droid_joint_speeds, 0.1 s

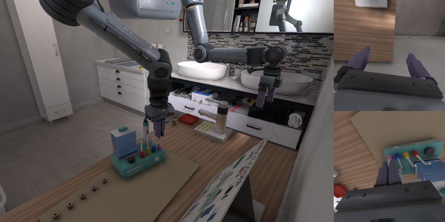R joints 65 40 -116 104 -52 -28 -29, 324 -200 938, 0 0 -100, -4 -100 0, 7. L joints 15 1 1 84 5 -99 -6, 518 266 1013, 0 0 -100, 0 100 0, 94. Torso joints 672. Base. Camera 823 -595 1320, -69 60 -41, 65 76 0

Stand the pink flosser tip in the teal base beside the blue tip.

[0.00, 0.00, 0.00, 0.00, 0.00, 0.00, 0.00, 0.87, 0.00, 0.00, 0.00, 0.00, 0.00, 0.00, 0.00, 0.00, 0.000, 0.000, 0.000, 0.00]
